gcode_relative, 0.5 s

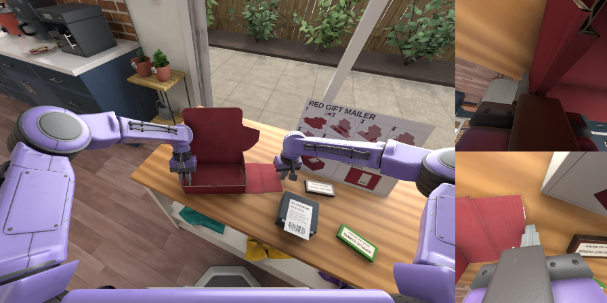R 516 -240 12, 0 -4 -100, 9 -100 4, 0. L 463 171 29, -44 0 -90, 1 -100 0, 13. Base. Head 0 50. Camera 124 -1 644, 64 0 -77, 0 -100 0

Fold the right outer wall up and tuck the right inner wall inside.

T1 G91 G1 X-3.1 Y4.0 Z19.7 A8.8 B-10.5 C-6.2 S0.0
T2 G91 G1 X0.0 Y0.0 Z0.0 A0.0 B0.0 C0.0 S0.0
